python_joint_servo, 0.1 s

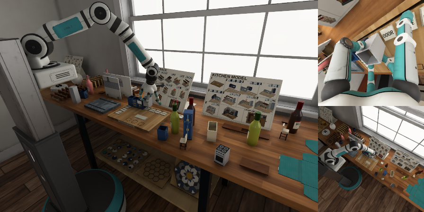R joints 39 63 85 29 46 117, 537 -280 108, 10 36 -93, -99 0 -11, 49, tips 0 -33 147, 95 -31 143, 19 27 146, -19 26 146, -90 -29 145. Torso joints 867. Base. Camera -323 -1030 614, 71 54 -45, 58 -81 -6
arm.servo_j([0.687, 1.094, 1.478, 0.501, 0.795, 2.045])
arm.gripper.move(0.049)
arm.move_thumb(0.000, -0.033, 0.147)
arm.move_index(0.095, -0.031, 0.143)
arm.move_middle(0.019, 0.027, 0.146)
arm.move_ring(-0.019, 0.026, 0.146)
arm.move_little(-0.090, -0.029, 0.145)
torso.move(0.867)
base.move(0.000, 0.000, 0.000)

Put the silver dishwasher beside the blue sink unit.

arm.servo_j([0.685, 1.125, 1.465, 0.512, 0.773, 2.031])
arm.gripper.move(0.034)
arm.move_thumb(0.000, -0.018, 0.140)
arm.move_index(0.100, -0.032, 0.140)
arm.move_middle(0.017, 0.015, 0.142)
arm.move_ring(-0.017, 0.014, 0.142)
arm.move_little(-0.089, -0.029, 0.145)
